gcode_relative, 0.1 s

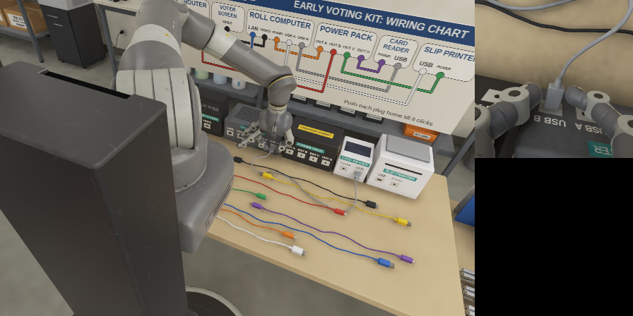R 626 -71 58, 9 -2 -100, -16 99 -4, 24, tips 0 -25 175, 30 119 162, 0 22 177, -30 121 160. Base. Camera -259 -246 775, 71 25 -66, 38 -92 6

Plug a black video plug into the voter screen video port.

G91 G1 X-5.4 Y0.4 Z8.8 A0.0 B0.0 C0.0 S27.2
